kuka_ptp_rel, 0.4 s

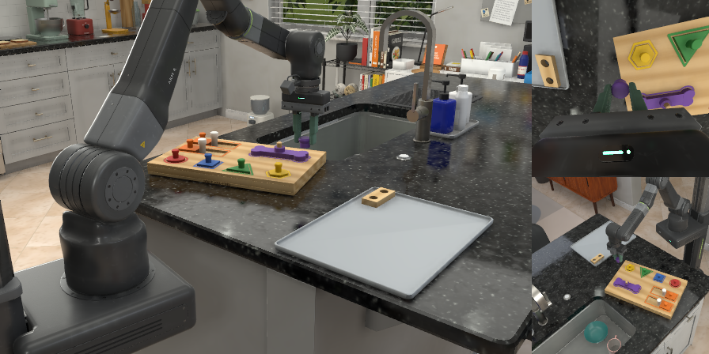R joints -19 46 65 0 69 -5, 644 136 126, 0 -1 -100, -41 91 -1, 30. Torso joints 524. Base. Camera -248 -881 531, 56 75 -35, 80 -60 -1

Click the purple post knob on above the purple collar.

PTP_REL {A1 -6.97, A2 6.31, A3 -11.22, A4 -0.02, A5 4.92, A6 6.97}
GRIP(0.0)
